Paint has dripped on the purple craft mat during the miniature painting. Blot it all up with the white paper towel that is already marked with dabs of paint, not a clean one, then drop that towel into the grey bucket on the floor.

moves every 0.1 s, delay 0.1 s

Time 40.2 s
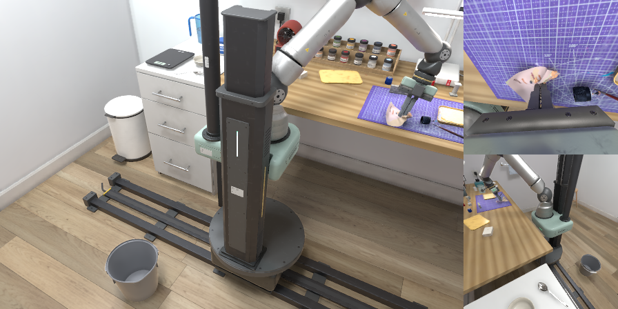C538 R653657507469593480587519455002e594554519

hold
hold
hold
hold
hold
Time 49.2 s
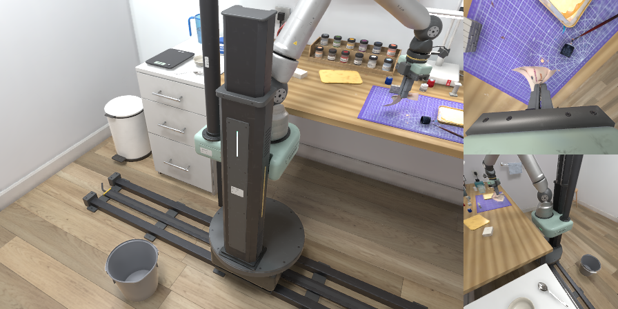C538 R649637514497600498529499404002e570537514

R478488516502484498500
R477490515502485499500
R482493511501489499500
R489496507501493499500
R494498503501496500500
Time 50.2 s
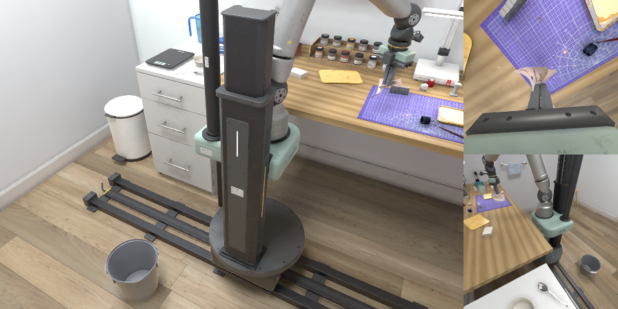C538 R638632521500600500552500415002e559532509

R508503500498507502500
R511505499498511503500
R513505498498513503500
R515506499497515504500
R516506499497516505500
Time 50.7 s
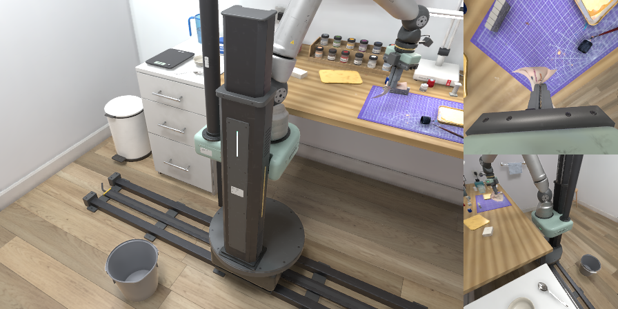C538 R644635521493600497533499405002e568536514

R515507498497516505500
R513508496497515504500
R511511494497511506500
R508514490498507508500
R505519485497504509500
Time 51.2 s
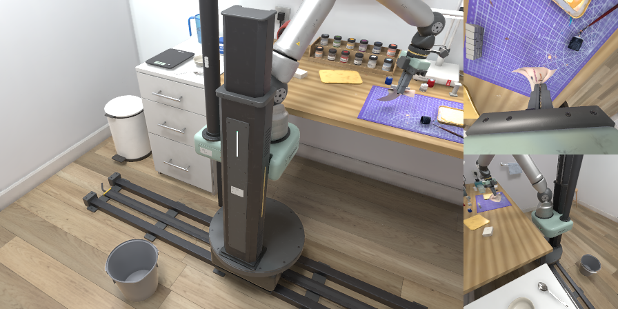C538 R651640518480598494510496401002e581544520

R502521481497502510500
R501523481497502511500
R500522481497502511500
R500519485497501510500
R500515488498501507500
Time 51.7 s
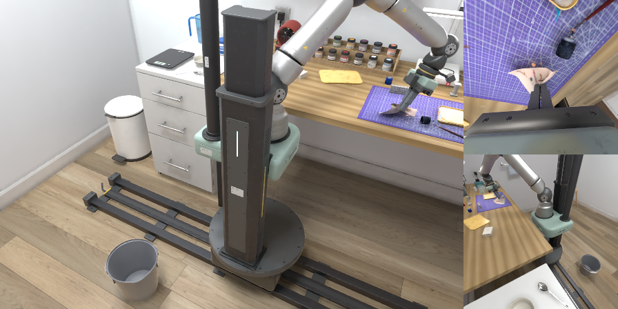C538 R652651509462592490507492401002e593554521

R500513492
R500511494
R500506496
R500501497
R501500497
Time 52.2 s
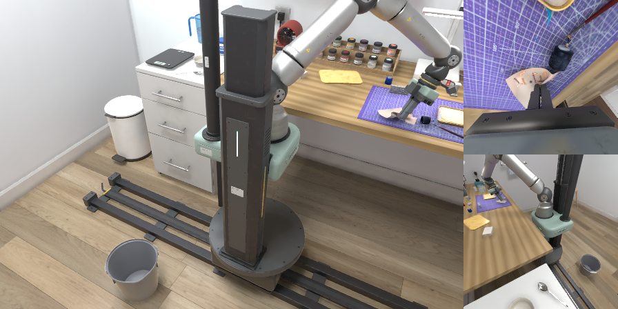C538 R652656505459590489507491401002e598559520

R501500497
R500500496
R500500496
R500500497
R500500497
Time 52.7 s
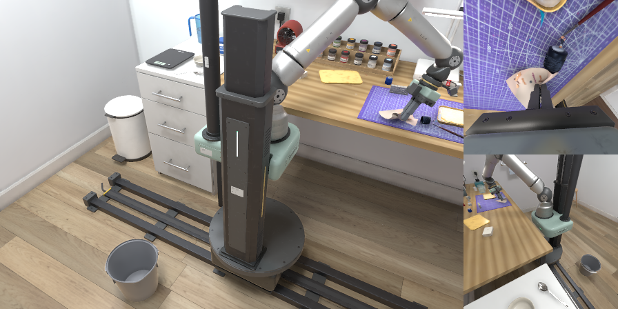C538 R652656503459590489507491401002e598559520

hold
hold
hold
hold
hold
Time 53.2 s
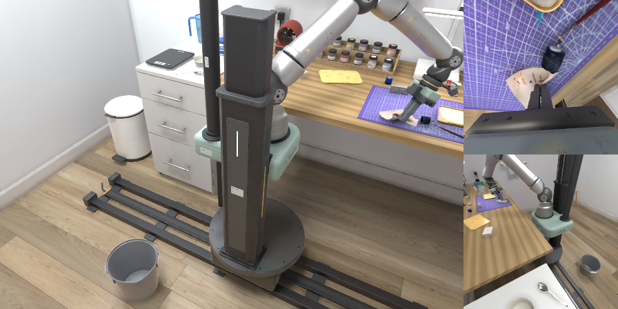C538 R652656502459590489507491401002e598559519

hold
hold
hold
hold
hold
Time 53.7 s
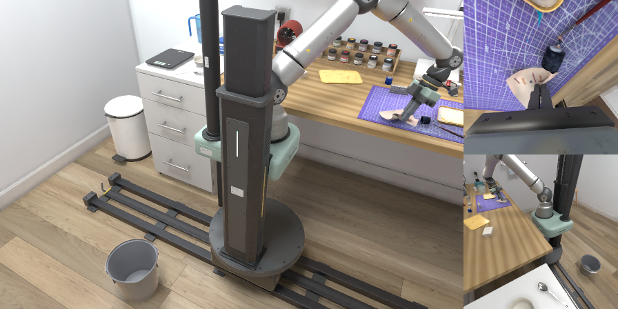C538 R652656502459590489507491401002e598559519

hold
hold
hold
hold
hold
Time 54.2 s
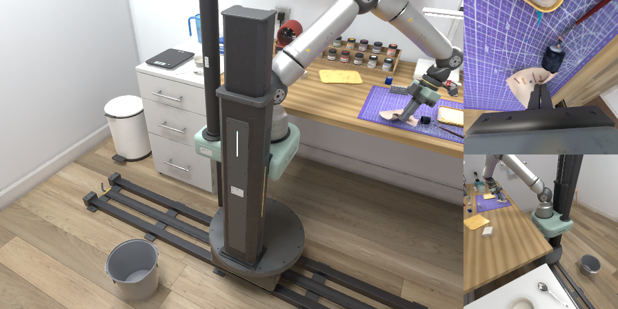C538 R652656502459590489507491401002e598559519

R500499500
R499495503501497499500
R499489507502495497500
R499484510503493495500
R498481511504491494500
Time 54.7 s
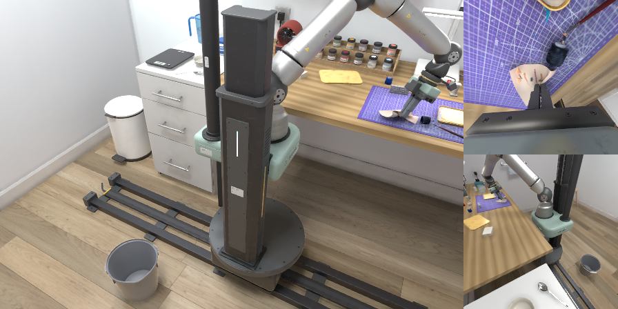C538 R652653505462592489512493401002e596556519

R498479512504490493500
R498479513504490493500
R497479513504490494500
R495480513504490494500
R492483512504490493500
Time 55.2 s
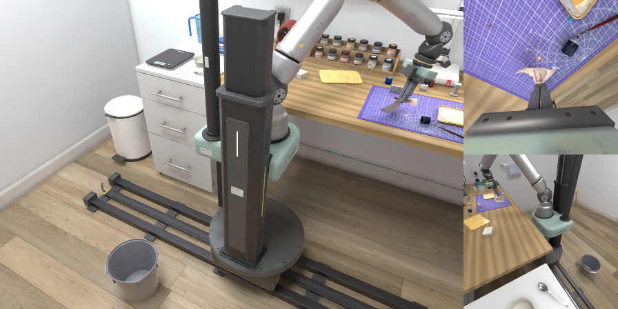C538 R650641511476597490530498405002e584546518

R487485512504489493500
R481488513505488492500
R477490513505488492500
R477491511505489493500
R479493510504490494500
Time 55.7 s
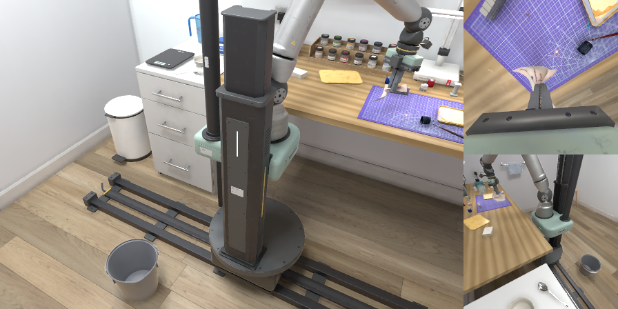C538 R640634519494600496552500415002e563534510

R484495507503492495500
R490497505502495496500
R495498502502497498500
R498499501501499500500
hold
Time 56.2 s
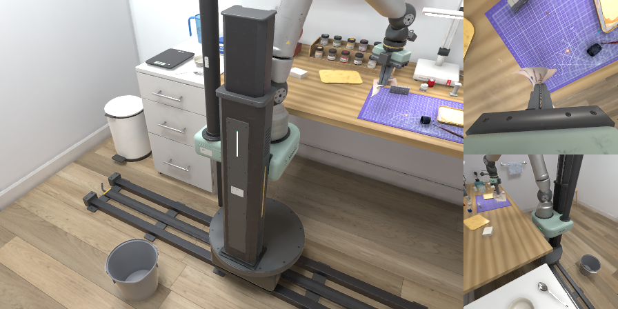C538 R634632521500600500560500420002e556531507

hold
hold
hold
hold
hold
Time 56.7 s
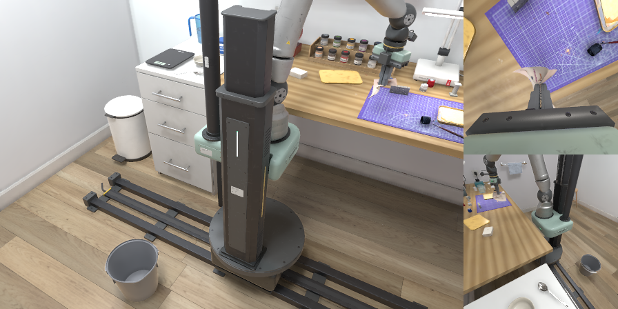C538 R634632521500600500559500420002e556531507

hold
B500500504
B500500509
B500500515
B500500520
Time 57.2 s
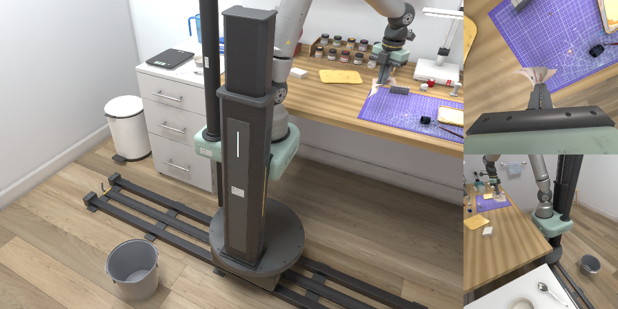C538 R633632524500600500561500421002e555531507

B500500525
B500500531
B500500536
B500500541
B500500546
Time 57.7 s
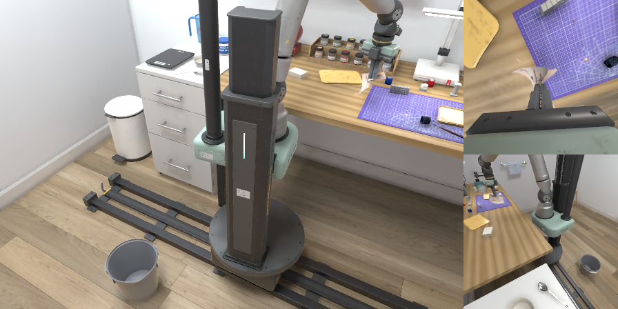C538 R628632537500600500571500430002e552531511

B500500550
B500500554
B500500559
B500500563
B500500566
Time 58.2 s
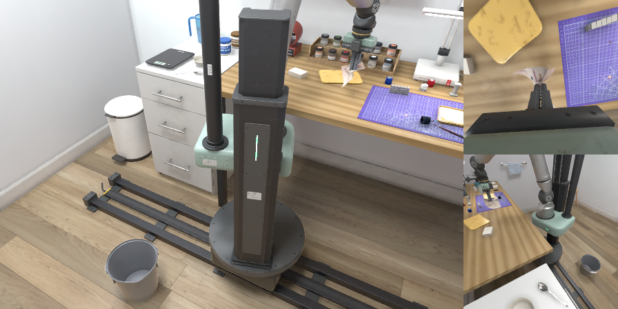C538 R614632558500600500585500447002e546531516

B500500569
B500500572
B500500575
B500500577
B500500579
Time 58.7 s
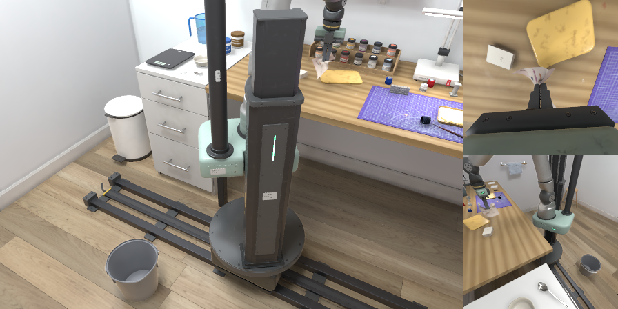C538 R590632580500600500596500473002e537531520

B500500581
B500500582
B500500582
B500500583
B500500583
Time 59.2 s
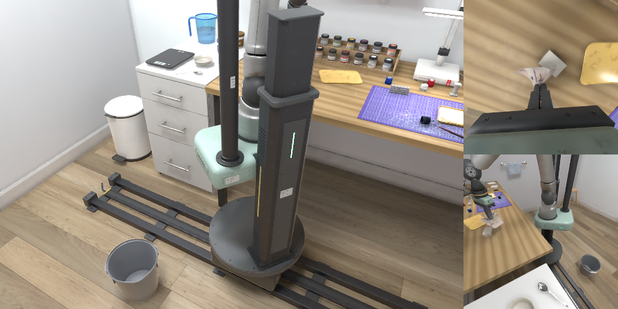C538 R557632595500600500600500505002e526531522

B500500583
B500500583
B500500581
B500500579
B500500578
